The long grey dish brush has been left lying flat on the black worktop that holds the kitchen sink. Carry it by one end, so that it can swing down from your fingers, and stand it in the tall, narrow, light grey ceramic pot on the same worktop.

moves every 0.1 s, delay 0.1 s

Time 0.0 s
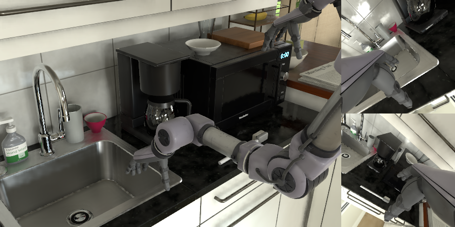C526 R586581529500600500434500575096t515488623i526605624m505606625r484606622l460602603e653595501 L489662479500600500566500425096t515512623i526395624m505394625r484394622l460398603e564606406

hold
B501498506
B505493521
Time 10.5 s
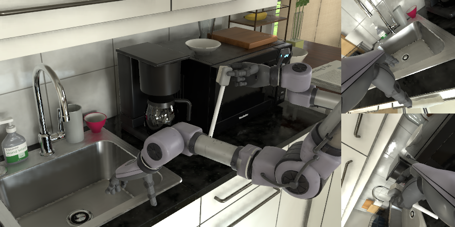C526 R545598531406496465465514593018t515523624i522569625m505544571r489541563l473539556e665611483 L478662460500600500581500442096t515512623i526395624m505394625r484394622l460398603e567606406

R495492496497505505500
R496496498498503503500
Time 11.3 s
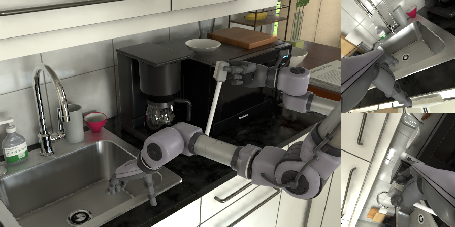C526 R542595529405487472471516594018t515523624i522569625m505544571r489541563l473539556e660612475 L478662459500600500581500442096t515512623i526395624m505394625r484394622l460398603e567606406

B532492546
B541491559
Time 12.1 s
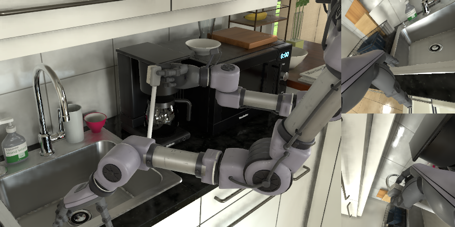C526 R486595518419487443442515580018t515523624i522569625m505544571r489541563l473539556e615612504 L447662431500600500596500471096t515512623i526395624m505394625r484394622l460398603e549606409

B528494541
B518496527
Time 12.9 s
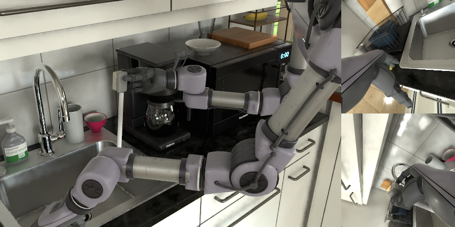C526 R466595508427487433432516571018t515523624i522569625m505544571r489541563l473539556e595612512 L438662416500600500599500484096t515512623i526395624m505394625r484394622l460398603e542606408

R500500501
R498498504499503501500t501507499i499493499m500500499
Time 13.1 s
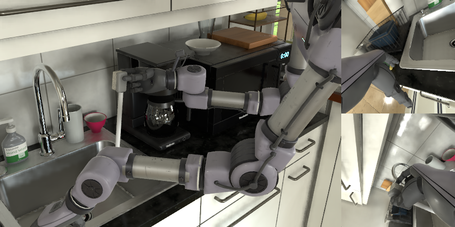C526 R465595508427487433432516571018t515523624i522569625m505544571r489541563l473539556e595612512 L438662416500600500599500484096t515512623i526395624m505394625r484394622l460398603e542606408

R496497508499507501500t501510499i499490498m500500497r500500497l500500498
R495496511498511502500t501510498
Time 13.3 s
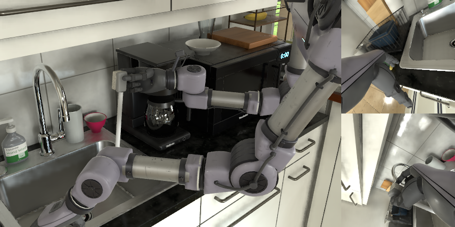C526 R465594509426487434433515572018t515524624i522568625m505544571r489541563l473539556e595612511 L438662416500600500599500484096t515512623i526395624m505394625r484394622l460398603e542606408

R494495515498513502500t502510498i499490497m500500497l500500498
R492495518498515503500m500500497r500501497l500501498
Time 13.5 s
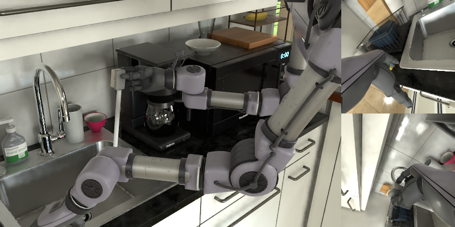C526 R464593512420484442440516578017t514524624i522568626m505544568r488541560l473539555e594612509 L438662416500600500599500484096t515512623i526395624m505394625r484394622l460398603e542606408

R491493522498518503500m500500497l500501498
R490493522498519504500
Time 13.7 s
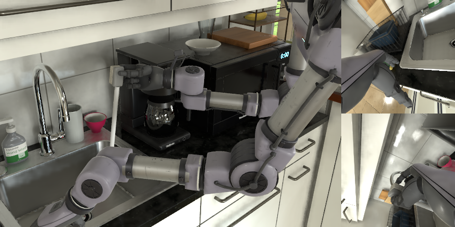C526 R462592515416483448446515583017t515524624i522568625m505544567r488541559l473539554e593612508 L438662416500600500599500484096t515512623i526395624m505394625r484394622l460398603e542606408

R490493521498519504500m500501498r500501498l500501498
R490492522498519505500
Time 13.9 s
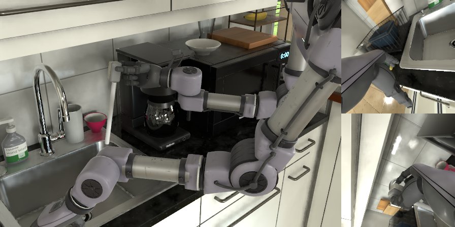C526 R460591520411480460457515589017t515524624i522568625m505544565r488542558l472540553e591613506 L438662416500600500599500484096t515512623i526395624m505394625r484394622l460398603e542606408

R490493522498519505500
R490493522499519505500
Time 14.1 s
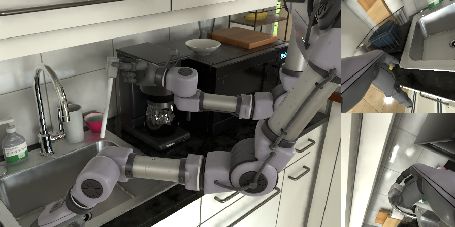C526 R458589527406475475471515595017t515524624i522568625m505545564r488543556l472540551e585612504 L438662416500600500599500484096t515512623i526395624m505394625r484394622l460398603e542606408

R489492524499519505500
R487493528499518506500
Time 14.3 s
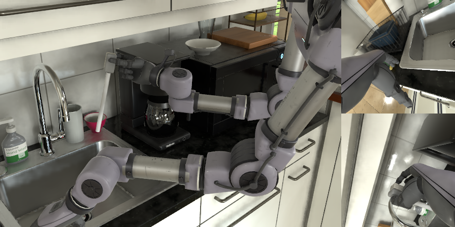C526 R456587531405473486481515597017t515524624i522568625m505545564r488543556l472540551e583612503 L438662416500600500599500484096t515512623i526395624m505394625r484394622l460398603e542606408

R485494534499518507500
R484494540500517509500
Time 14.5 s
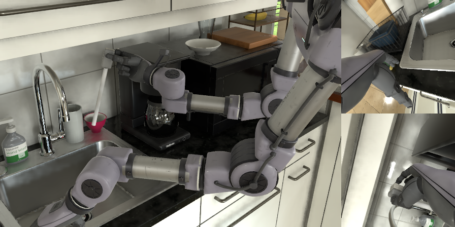C526 R454586537405469498493515599017t515524624i522568625m505545564r488543556l472540551e577612504 L438662416500600500599500484096t515512623i526395624m505394625r484394622l460398603e542606408

R483495542501516510500
R481496541501513509500
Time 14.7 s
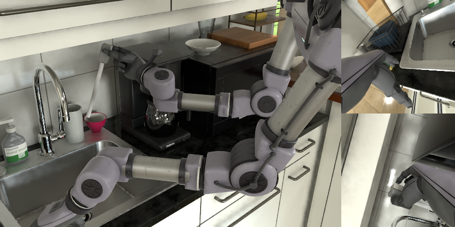C526 R450584548409461511506514599017t515524624i522568625m505545564r488543556l472540551e566609510 L438662416500600500599500484096t515512623i526395624m505394625r484394622l460398603e542606408

R478497536501511507500
R476500526500507504500
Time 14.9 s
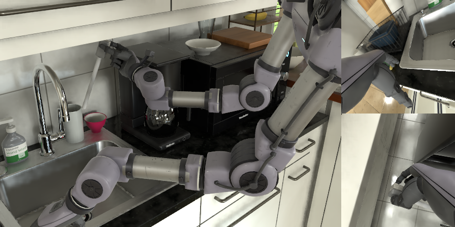C526 R446583556413455519514514598017t515524624i522568625m505545564r488543556l472540551e559606515 L438662416500600500599500484096t515512623i526395624m505394625r484394622l460398603e542606408

R476504516500504502500
R478505509
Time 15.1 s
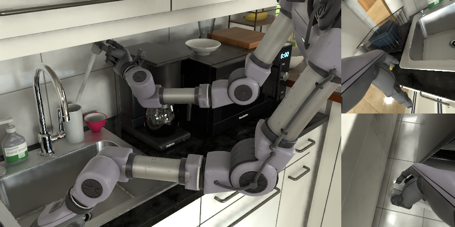C526 R442583561415452522518514598017t515524624i522568625m505545564r488543556l472540551e555604516 L438662416500600500599500484096t515512623i526395624m505394625r484394622l460398603e542606408

R482504506
R490502503
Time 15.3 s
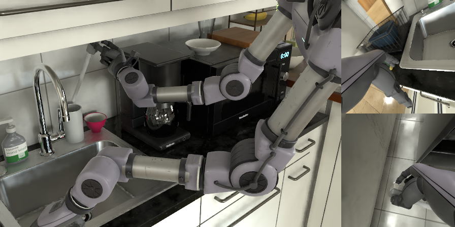C526 R438584563416451523519514597017t515524624i522568625m505545564r488543556l472540551e549601518 L438662416500600500599500484096t515512623i526395624m505394625r484394622l460398603e542606408

R497501501
hold
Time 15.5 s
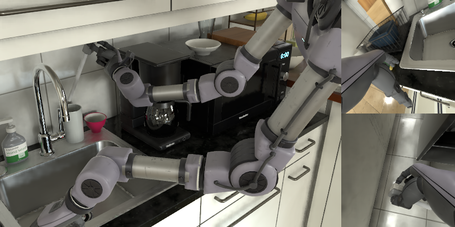C526 R435584564416452523519514597017t515524624i522568625m505545564r488543556l472540551e547600519 L438662416500600500599500484096t515512623i526395624m505394625r484394622l460398603e542606408

hold
R498507498499500497500
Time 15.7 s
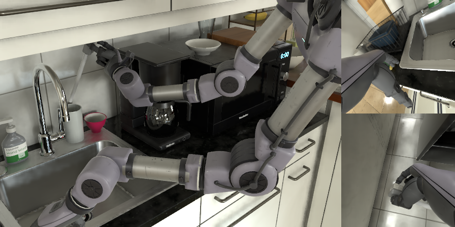C526 R435585564415452523519514597017t515524624i522568625m505545564r488543556l472540551e547600519 L438662416500600500599500484096t515512623i526395624m505394625r484394622l460398603e542606408

R495516498498500494500
R489523499498500491500
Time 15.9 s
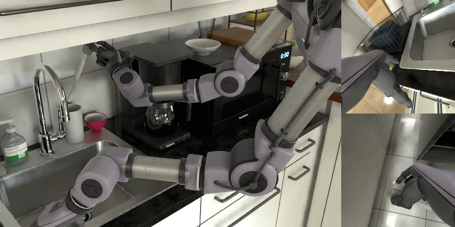C526 R435585564415453523519514597017t515524624i522568625m505545564r488543556l472540551e547600518 L438662416500600500599500484096t515512623i526395624m505394625r484394622l460398603e542606408

R484525502498500489500
R481527504497500488500
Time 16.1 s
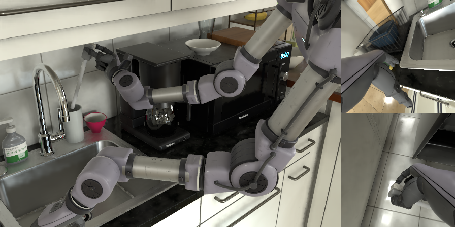C526 R432592563411460524520514597017t515524624i522568625m505545564r488543556l472540551e544598518 L438662416500600500599500484096t515512623i526395624m505394625r484394622l460398603e542606408

R480529505496500487500
R482530504496500487500
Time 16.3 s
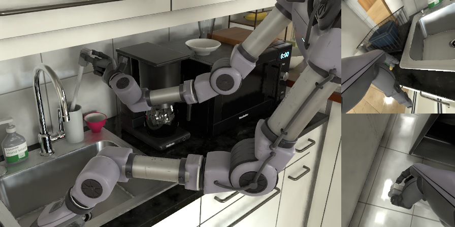C526 R429596564409467525521514597017t515524624i522568625m505545564r488543556l472540551e542597518 L438662416500600500599500484096t515512623i526395624m505394625r484394622l460398603e542606408

R485531502497500488500
R490529501497500490500
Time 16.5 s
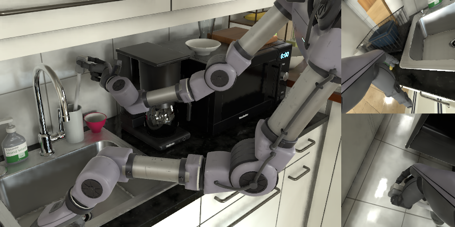C526 R425603565406476526522515596017t515524624i522568625m505545564r488543556l472540551e538594518 L438662416500600500599500484096t515512623i526395624m505394625r484394622l460398603e542606408

R492525500498500491500
R494519500498500493500
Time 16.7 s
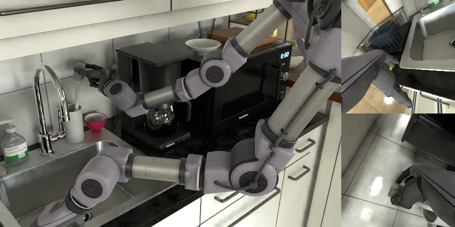C526 R423609566405483526524516596017t515524624i522568625m505545564r488543556l472540551e535591518 L438662416500600500599500484096t515512623i526395624m505394625r484394622l460398603e542606408

R495513499499500495500
R498508500499500497500
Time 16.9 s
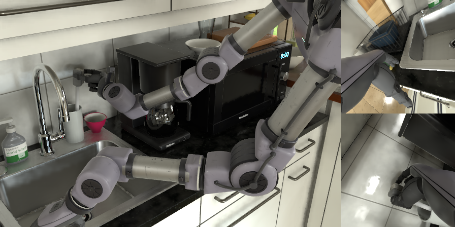C526 R421614566404488526524515596017t515524624i522568625m505545564r488543556l472540551e532589519 L438662416500600500599500484096t515512623i526395624m505394625r484394622l460398603e542606408

hold
hold
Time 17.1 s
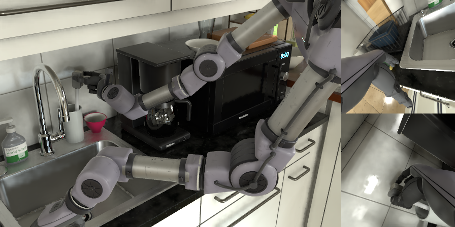C526 R421615566404490526525515596017t515524624i522568625m505545564r488543556l472540551e531587519 L438662416500600500599500484096t515512623i526395624m505394625r484394622l460398603e542606408

hold
Rt501505499i500495499
Rt499500500i500499500
Rt500499500i500501500
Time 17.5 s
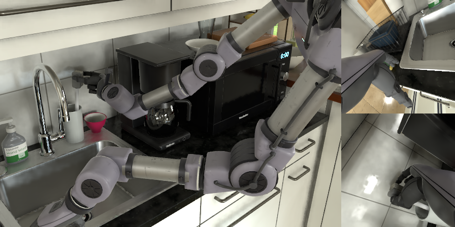C526 R421615566404491526525516596018t516523624i522568625m505545564r488543556l472540551e531587519 L438662416500600500599500484096t515512623i526395624m505394625r484394622l460398603e542606408

hold
Rt500499500i500501500
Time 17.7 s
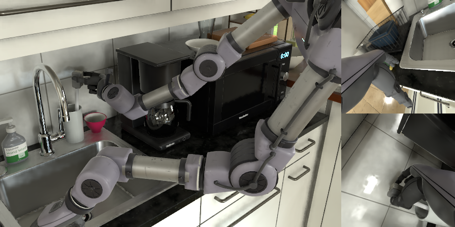C526 R421616566404491526525516596020t515522624i522569625m505545564r488543556l472540551e531587519 L438662416500600500599500484096t515512623i526395624m505394625r484394622l460398603e542606408

Ri500501500
Rt500495500i500505500m500500501
Rt500493500i501508500m500499505r500498504l500499504
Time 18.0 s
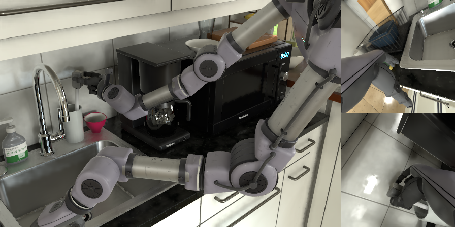C526 R421616566404491526525516596021t515521624i523570625m505545564r488543556l472540551e531587519 L438662416500600500599500484096t515512623i526395624m505394625r484394622l460398603e542606408

Rm500499507r500499505l501497505
Rm500499507r500499505l501498506
